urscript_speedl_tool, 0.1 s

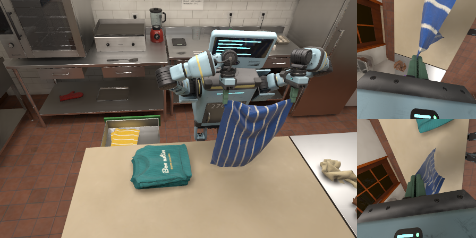R 246 639 852, 3 94 -34, -5 34 94, 2. L 585 633 870, 3 94 -33, -4 33 94, 2. Base. Camera 2004, 2 67 75, 100 -3 0

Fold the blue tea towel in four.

speedl(in_tool([0.039, -0.032, -0.069, 0.06, 0.03, -0.17]), a=5) # right
rq_move(255) # right
speedl(in_tool([0.014, 0.022, -0.081, 0.02, -0.02, -0.14]), a=5) # left
rq_move(255) # left
set_base([0.000, 0.000, 0.00])
